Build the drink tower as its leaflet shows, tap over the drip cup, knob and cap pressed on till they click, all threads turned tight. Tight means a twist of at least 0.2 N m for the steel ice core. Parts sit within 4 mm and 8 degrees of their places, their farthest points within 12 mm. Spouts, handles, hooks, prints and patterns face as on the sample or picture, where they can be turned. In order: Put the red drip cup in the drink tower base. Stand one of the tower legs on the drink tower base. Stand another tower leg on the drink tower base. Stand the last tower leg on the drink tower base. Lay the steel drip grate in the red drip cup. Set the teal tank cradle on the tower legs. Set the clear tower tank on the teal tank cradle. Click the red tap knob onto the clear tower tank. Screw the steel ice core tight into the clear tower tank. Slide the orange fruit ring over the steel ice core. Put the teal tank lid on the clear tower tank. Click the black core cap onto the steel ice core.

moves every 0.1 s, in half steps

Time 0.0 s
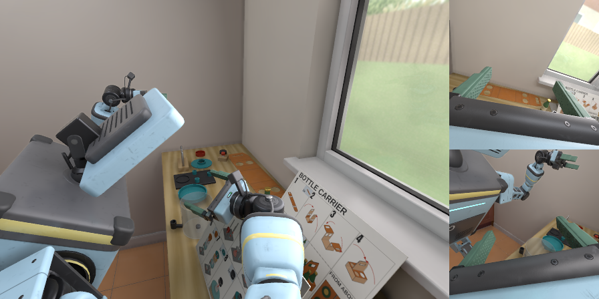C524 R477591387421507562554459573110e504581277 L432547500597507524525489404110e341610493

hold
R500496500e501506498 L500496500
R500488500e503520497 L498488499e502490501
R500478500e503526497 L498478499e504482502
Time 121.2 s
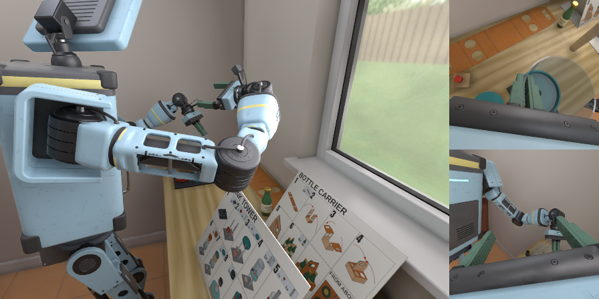C524 R478538459415506553546459579110e501560360 L468603529557577471455500411006e372598526

L500498500
hold
hold
hold
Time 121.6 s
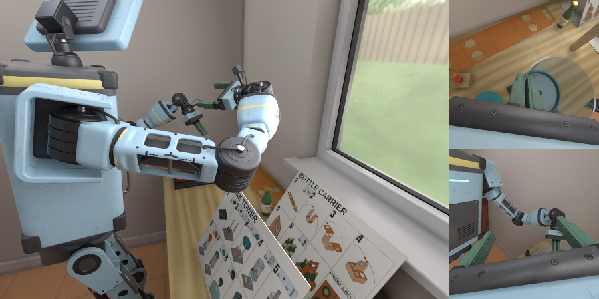C524 R478538459415506553546459579110e501560361 L468603529557577471455500411006e372598526

hold
hold
L500500500500500500533
hold
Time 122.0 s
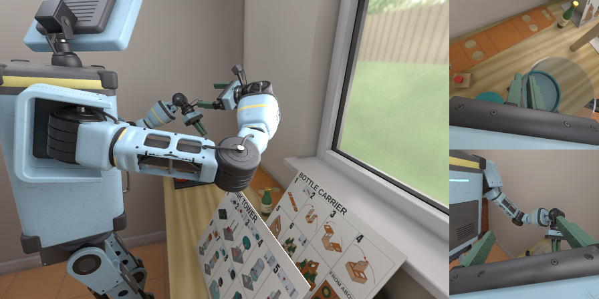C524 R478538459415506553546459579110e501560360 L468603529558577472455500411018e372598526

hold
R500500500
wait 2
L498500500
L494496501
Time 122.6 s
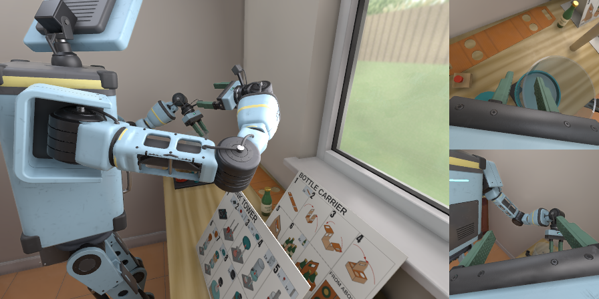C524 R478538459415506553546459579110e501560360 L468603529557577471455500411039e372598526

L490488504
L483476509
L476466514
L477460520502496500500
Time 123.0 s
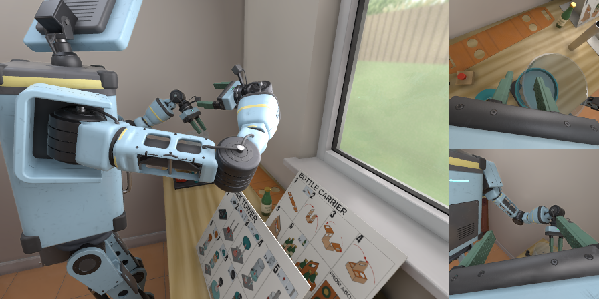C524 R478538459415506553546459579110e501560360 L464598531557577472455500410039e370597528

L486458527502492500500
L505468542500486498500
L524480557499480496513
L543494574499472496500e531488501
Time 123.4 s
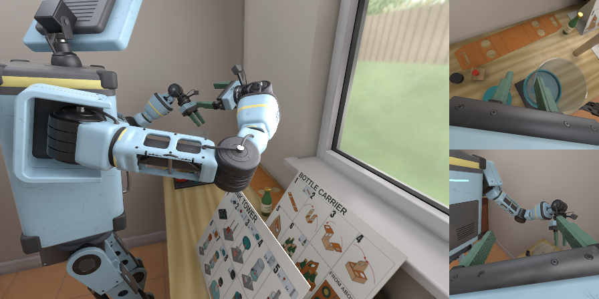C524 R478538459415506553546459579110e501560360 L465591540561576478465501406039e371593531

L555506584499466494500e538490495
L553524582501464494500e529496493
L544542576501464494500e518506489
L529564562501464494500e505522481
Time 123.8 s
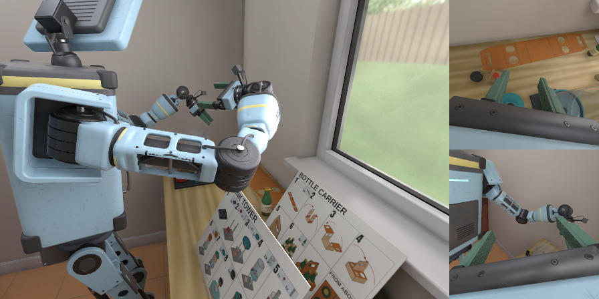C524 R478538459415506553546459579110e501560360 L475596557568573494490502401052e378592530

L519584551501462494500
L511598541501462494500
L506604535501464494500
L504606534501464494500
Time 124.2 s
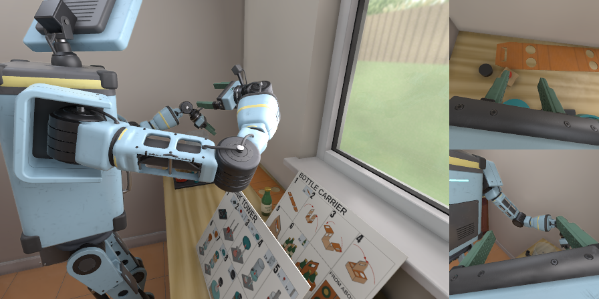C524 R478538459415506553546459579110e501560360 L478615567570570513517502401052e376599524

L502604532501464494500e502540455
L501594526501468496500
L501576520499474496500
L501552516499482496500
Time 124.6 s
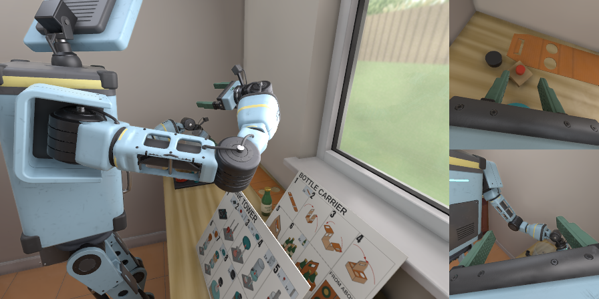C524 R478538459415506553546459579110e501560360 L479635573567568529539500408052e378605516

L499532508502488498500
L499516504
hold
hold
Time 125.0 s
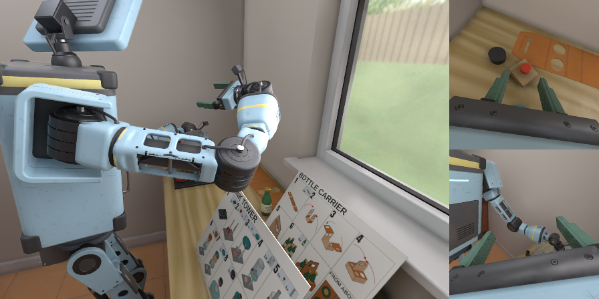C524 R478538459415506553546459579110e501560360 L479639575567567533544501410052e378606514

hold
L504504501
L509510503
L517518505
L526526510
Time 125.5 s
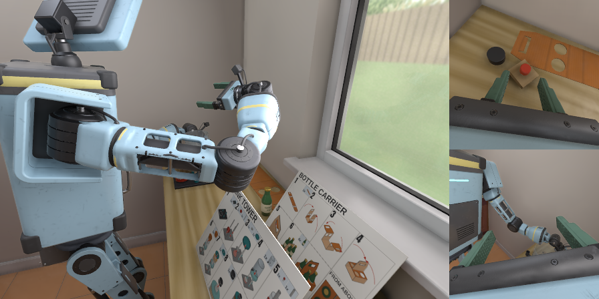C524 R478538459415506553546459579110e501560360 L481642575566567533544501410052e381606514

L535534514
L539540513498500500500
L537538512
L531530513
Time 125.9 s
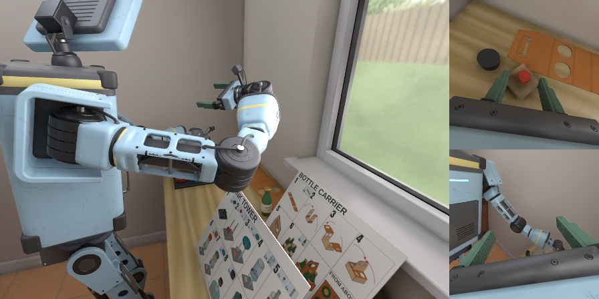C524 R478538459415506553546459579110e501560360 L488650578567567532544500410052e391599515

L519520507
L511510504
L504506501
hold
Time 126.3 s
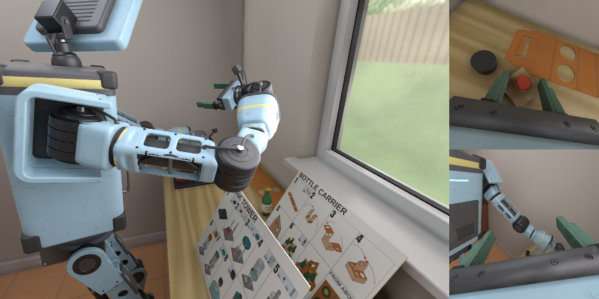C524 R478538459415506553546459579110e501560360 L491653580567567533544500410052e397595515

hold
L500500500500500500460
L500500500500500500460
L500500500500500500460
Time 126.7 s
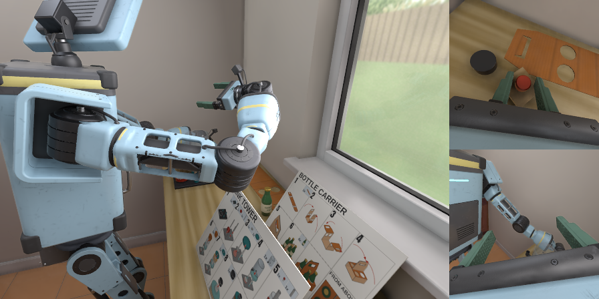C524 R478538459415506553546459579110e501560360 L491653579566567533544500410031e397595515

L500500500500500500469
hold
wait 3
R500504502498502498460 L500492500
R501510506494504499460 L500480500
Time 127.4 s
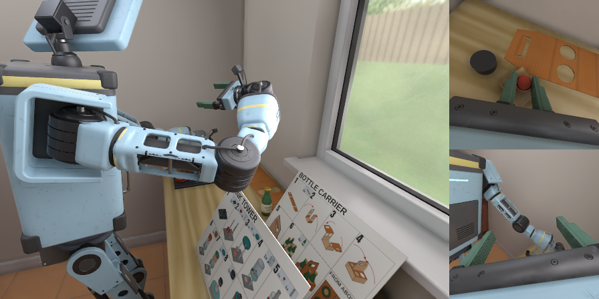C524 R478538459416507553546459579105e501560360 L492652579566567533544500410025e397595515

R504520511489508498460 L498464500
R506530521485512495460 L498448500
R504542534478516492462 L493430497500502500500
R504554548474520492500 L486420492500504500500e471514507
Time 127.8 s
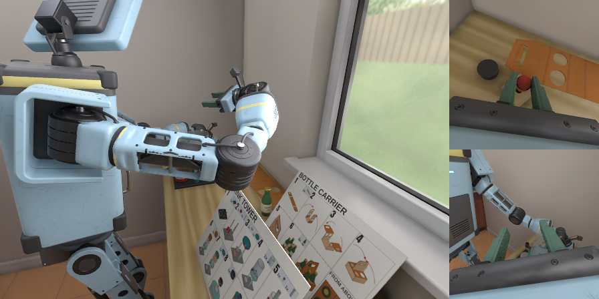C524 R479544464421517559551467579047e502558360 L491641579567567532544500410025e392597517

R504562560472522491500 L479414485500510500500e465514508
R504566568472522491500 L471408483500514500500
R503568573472524491500 L466402478500516500500
R501568575470524491500 L463402476500516500500
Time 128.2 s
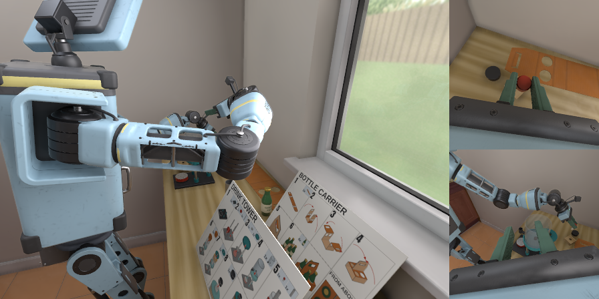C524 R479559478433534565562480575038e502555368 L485621575569567527536500407025e384599520

R501568575470524489500 L463400474500516500500
R501568575472522489500 L461402474498518500500
R499568577470522491500e487466573 L461400474498518500500e480482526
R498564580470524491500 L461402472498518500500
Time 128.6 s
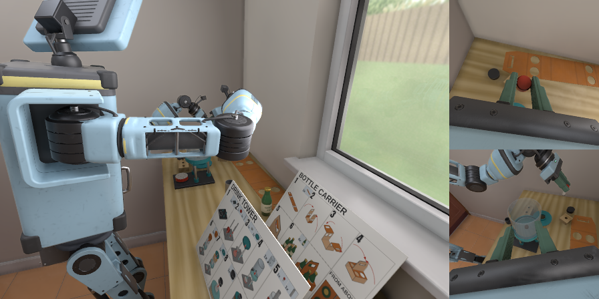C524 R479574495446554565573491568038e500549382 L477600569572567518524500403025e377596526

R496560582472524489500 L458414467500518500500
R494556580474522490500 L452430460500516498500
R492544570476518492500 L444460445498516498500
R490534559481514493500 L435484430498518500500e448522493
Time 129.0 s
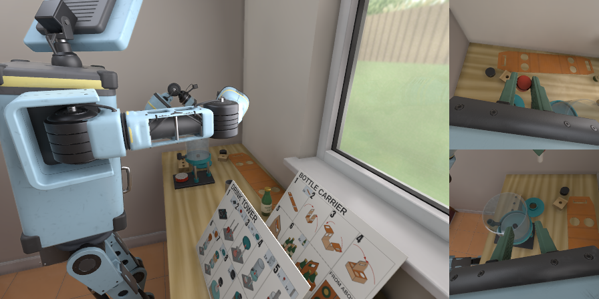C524 R478586512460569560582499556038e492544402 L466585560574567509512500401025e370595530

R493520540487510494500 L430502423500518500500e440530484
R496512523493508497500 L427510419500518500500e431532480
R499506508498504498500 L426516415498518500500e429532476
L429520417498516500500e430530470
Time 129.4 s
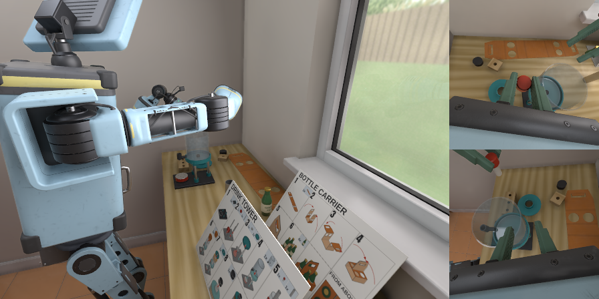C524 R477589518465574557586500552038e487543409 L450586543574567500499500400025e356602525

R500500500 L432532423498516500500e428530462
L436542426500518500500e427530454
L443560429498518500500e425532442
L450570436498516500500e425530434
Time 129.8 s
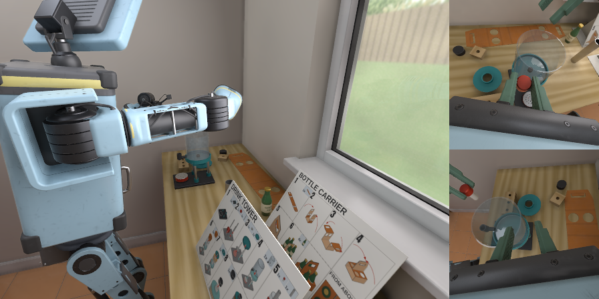C524 R477589518465574557585500552038e486543409 L436595526573567491487500401025e340608515

L455570441500516500500e429524433
L458564448500514500500
L471546462500510500500
L484526478500506500500
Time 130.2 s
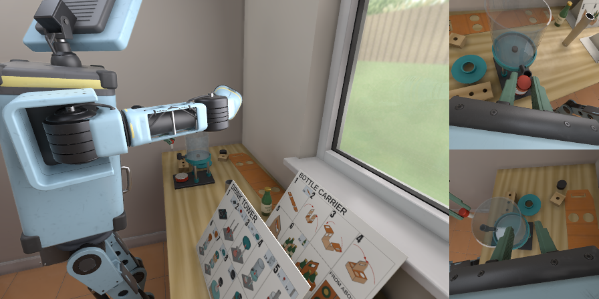C524 R477589518465574557585500552038e487543409 L428608515572567483477500403025e327612502

L492514491
hold
hold
hold
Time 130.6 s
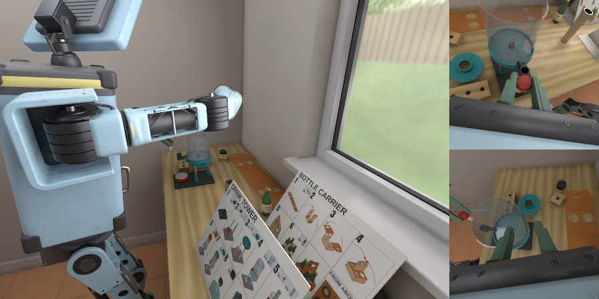C524 R477589518465574557586500552038e486543409 L427610514572567482476500403025e325612501

R496504503 L510502496
R493510507 L523504492
R491518516 L540508487
R485526521 L552512483
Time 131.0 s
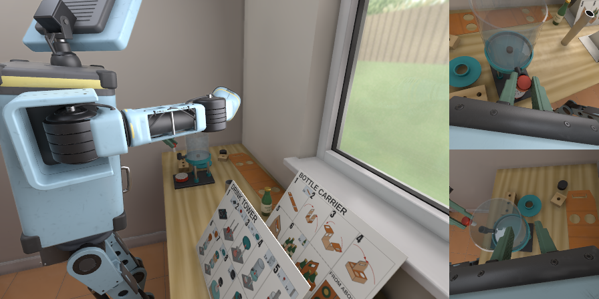C524 R475591520465574557585500552038e485544411 L433611512572567482476500403025e329613502

R479536528 L544510484
R475540533 L529506489
R475536531 L513502494
R480530524
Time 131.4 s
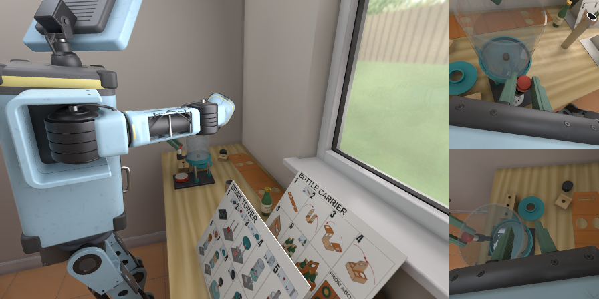C524 R470599526465574557585500552038e479549418 L439613510572567482476500403025e335615502

R487520517
R494512509498500500500
hold
R498502500
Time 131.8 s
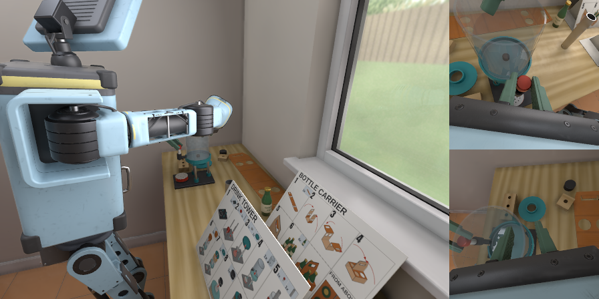C524 R469602528465575557585501552038e475551421 L438613510572567482476500403025e335615502

R500500500
R500500500500500500462
hold
R500500500
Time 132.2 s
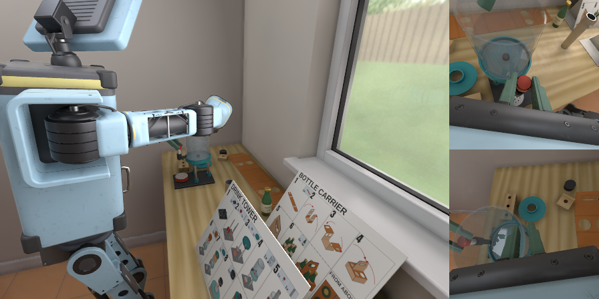C524 R469602528465575557585501552008e475551421 L438613510572567482476500403025e335615502

hold
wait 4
L500502502
L500508502
L500512500
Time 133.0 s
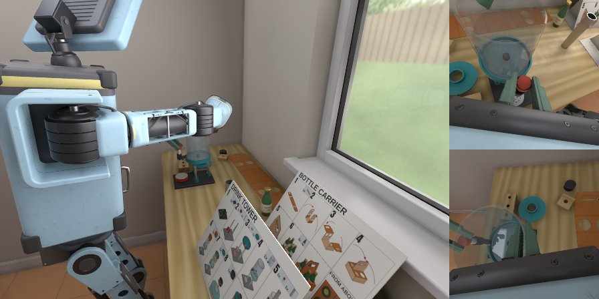C524 R469602528465575557585500552006e475551421 L438613510572567482476500403025e335615502

L500512500
R500500502500502500500 L502514500
L502512500
L502512498
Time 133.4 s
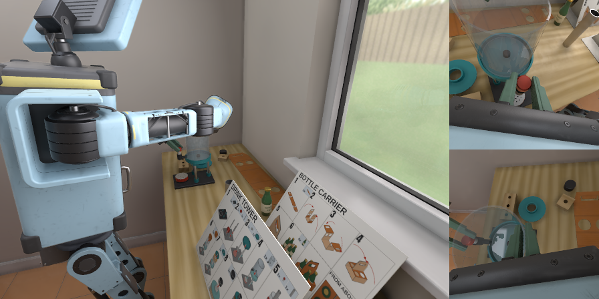C524 R469602528465575557585500552006e475551421 L438616510572567482476500403025e334615501

L502512498
L502512500
L502512500
L502512500
